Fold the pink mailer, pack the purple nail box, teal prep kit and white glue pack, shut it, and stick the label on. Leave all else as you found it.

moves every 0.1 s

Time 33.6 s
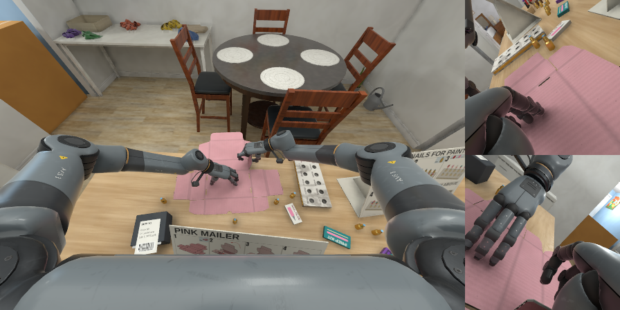C555 R517665361475597503404474512024t517518608i526574609m506544575r487540567e588575298 L488674333503600501400503495096t517513621i529394623m506393624r482393621e407570299 E500554

R474502500
R474506500 Lt500495501
R477511501 Lt500495501
R481516501 Lt500494501m500496501
R485519502 Lt500495501
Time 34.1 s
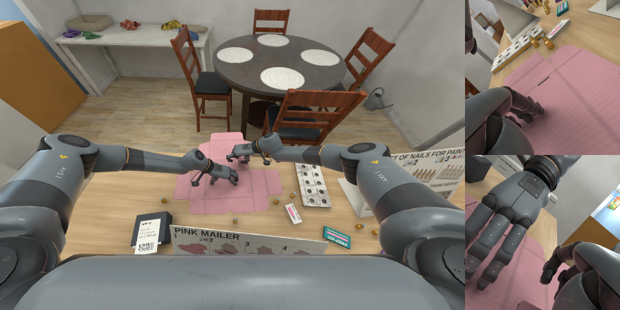C555 R504669360475597503404474511024t517518608i526574609m506544575r487540567e580579300 L488674333502600501400502495096t517511622i529394623m506391624r482393621e408570300 E500554

R491518502 Lt500497500m500497501
R497515502 Lt500497500
R501509502 Lm500498501
R502502502
R506487502t500499501
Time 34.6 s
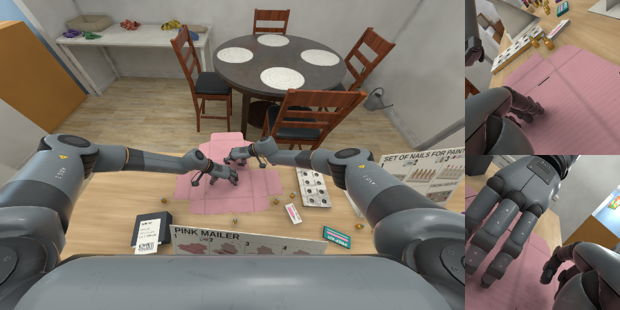C555 R502674360475597503404475511023t517519607i526574609m506544575r487540567e576583300 L488674333502600501400502495096t517512621i529394623m506392625r482393621e408570300 E500554

R513471503 Lm500498501
R527464505 Lm500499500
R537467504499499500500
R533475503499497496500
R523483502499494491500 L501510500
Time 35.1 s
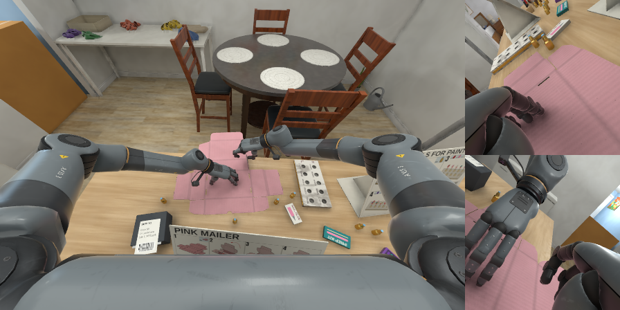C555 R515657360477597503403477510024t517518608i526574609m506544575r487540567e590569300 L488674333502600501400502496096t517512621i529394623m506392624r482393621e407570300 E500554

R517487502499492489500 L500497500m500499501
R517487502499492488500 L500483500
R517486500499492488500 L501469501t500500501m500501501
R516486498499492489500 L500466498t500503500m500502500
R511491498499495493500 L500478498t500504500
